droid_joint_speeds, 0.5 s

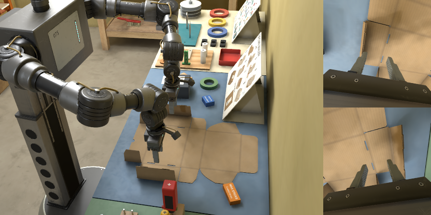R joints 84 19 -106 84 -70 -3 -31, 546 -158 92, 0 3 -100, 11 -99 -3, 52. L joints 84 20 -107 93 -70 -6 -12, 512 148 91, 0 -3 -100, 11 -99 3, 52. Torso joints 817. Base. Camera 939 -1105 1103, -29 74 -61, 95 32 -6

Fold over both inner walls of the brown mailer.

[0.04, 0.22, -0.03, 0.04, -0.01, 0.02, -0.18, 0.53, 0.03, 0.26, -0.01, 0.15, -0.02, -0.02, -0.12, 0.53, 0.000, 0.000, 0.000, 0.000]
